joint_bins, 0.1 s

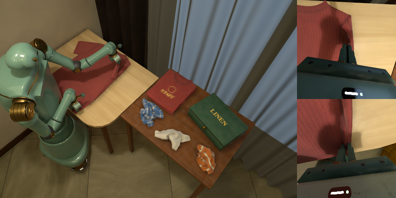R joints 8 1 -59 111 126 144 138, 230 16 14, 0 0 -100, 70 -72 0, 8. L joints 40 5 16 82 34 -124 57, 561 389 112, 23 15 -96, 54 -84 -1, 4. Torso joints 358. Base. Camera 680 -938 1615, 6 53 -84, 100 -8 2

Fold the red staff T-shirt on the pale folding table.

128 128 128 128 128 128 128 20 128 128 128 129 128 127 128 1 128 128 128 128
